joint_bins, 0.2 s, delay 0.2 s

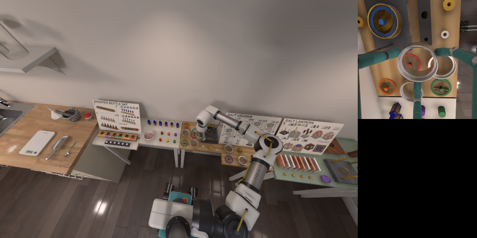R joints 104 33 -106 93 -89 80 92, 566 -97 967, 13 -7 -99, -82 55 -15, 71, tips 0 -41 199, 36 21 199, -36 21 199. Torso joints 364. Base. Camera 75 6 1878, 56 9 -82, 16 -99 0

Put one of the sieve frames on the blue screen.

124 130 129 107 132 127 134 82 128 128 128 128 128 128 128 128 128 128 128 128 128
